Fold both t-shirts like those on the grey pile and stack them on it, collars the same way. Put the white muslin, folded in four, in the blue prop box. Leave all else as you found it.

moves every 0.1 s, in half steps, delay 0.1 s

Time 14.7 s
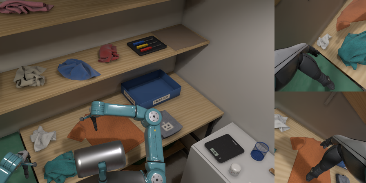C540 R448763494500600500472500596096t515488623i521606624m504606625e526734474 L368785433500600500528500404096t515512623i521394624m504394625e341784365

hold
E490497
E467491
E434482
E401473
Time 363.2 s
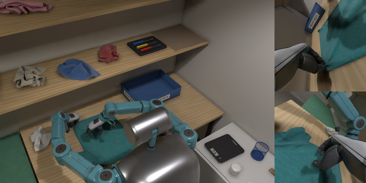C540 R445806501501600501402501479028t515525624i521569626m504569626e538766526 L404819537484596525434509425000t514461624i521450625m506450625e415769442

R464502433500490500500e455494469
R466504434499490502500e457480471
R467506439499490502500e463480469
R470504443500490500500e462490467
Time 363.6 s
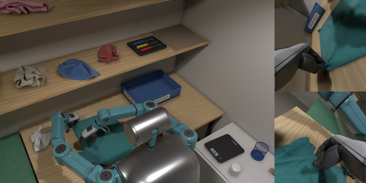C540 R437806487501600501404501472028t515525624i521569626m504569626e528764520 L404819537484596525434509425000t514461624i521450625m506450625e415770442

R471506449500490500500e465500466
R475506453500490500500
R476506459499492502500
R480516464
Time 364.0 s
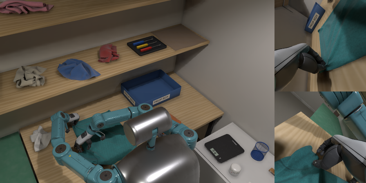C540 R431807476501600501406501465028t515525624i521569626m504569626e521763512 L404818537484596525434509425000t514461624i521450625m506450625e415769441

R483528468500496500500
R485536472
R486538477
R493524489
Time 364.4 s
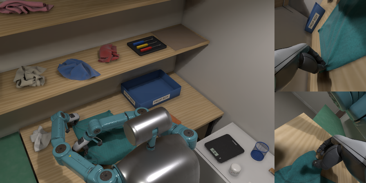C540 R428814469501600501407501463028t515525624i521569626m504569626e516766507 L404819537484596525434509425000t514461624i521450625m506450625e415769442

R498508496
hold
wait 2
R500504500
R501510498
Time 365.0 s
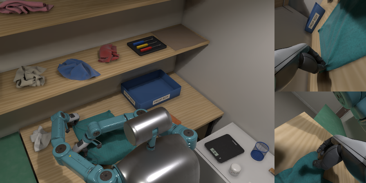C540 R427816469501600501407501463028t515525624i521569626m504569626e515768505 L404818537484596525434509425000t514461624i521450625m506450625e415769442

R502516497500498500500
R504518498
R503518499
R501518498
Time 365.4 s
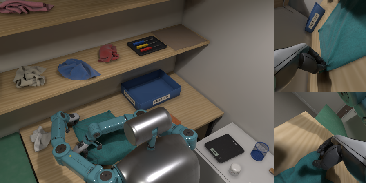C540 R428819468501600501408501462028t515525624i521569626m504569626e516769505 L404819537484596525434509425000t514461624i521450625m506450625e415769442

R501518498
R502518497
R503516499
R503514499
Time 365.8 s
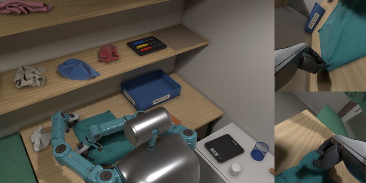C540 R428822468500600500408500462028t515525624i521568625m504568625e516771505 L404818537484596525434509425000t514461624i521450625m506450625e415769442

R503510499501500498500
R503508499i500501500
R503506499
hold
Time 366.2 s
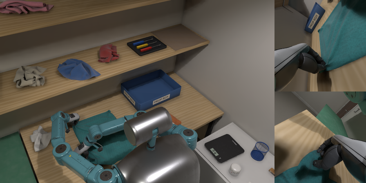C540 R428822468500600501407500462028t515525624i521568625m504568625e516771505 L404819537484596525434509425000t514461624i521450625m506450625e415769442

hold
Rm501501500
R500504500
Rt501499500
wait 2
R502506501t500504500i500496500m499495500
R506506502
R508506503t500504500i500496500m500495500
